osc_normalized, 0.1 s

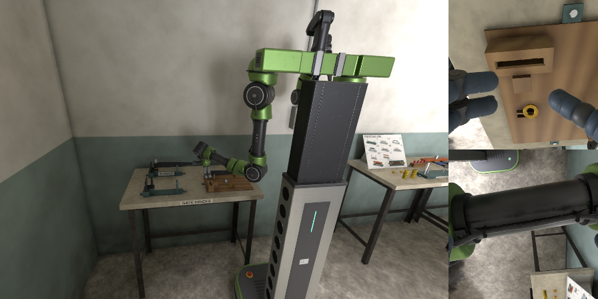R 271 -206 1545, 0 0 -100, 100 0 0, 126, tips 0 -75 146, 12 74 147, -12 74 147. L 357 409 939, 2 -23 -97, 99 -14 5, 40, tips 0 29 129, 12 -28 130, -12 -28 130. Base. Camera -857 557 1584, 92 -18 -35, -18 -98 5

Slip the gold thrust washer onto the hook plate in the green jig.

[0.000, 0.000, 0.000, 0.000, 0.000, 0.000, -1.00, 0.000, 0.000, 0.000, 0.000, 0.000, 0.000, 0.000, 0.000, 0.000, 0.011, -0.143, -0.009, -0.043, -0.007, -0.030, 0.36, 0.000, 0.000, 0.000, 0.000, 0.000, 0.000, 0.000, 0.000, 0.000, 0.000, 0.000, 0.000]
